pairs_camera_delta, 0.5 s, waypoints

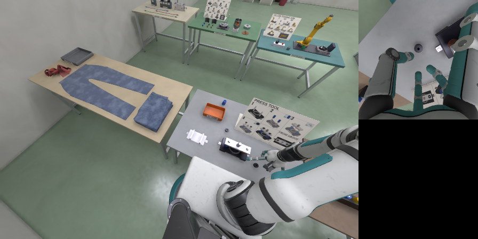R 565 280 783, 0 51 86, 44 -77 46, 41, tips 0 -29 146, 112 -37 130, 17 23 146, -17 24 147, -109 -35 133. Base. Camera 1791, 0 -51 -86

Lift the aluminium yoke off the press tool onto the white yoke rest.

position x=-58 y=-72 z=-22 rotation rx=-0.2 ry=-0.2 rz=+0.1 grip=+1 thumb thumb_x=+0 thumb_y=+0 thumb_z=+0 index index_x=+1 index_y=+0 index_z=-1 middle middle_x=+0 middle_y=-1 middle_z=+0 ring ring_x=+0 ring_y=+0 ring_z=+0 little little_x=-4 little_y=-1 little_z=-4
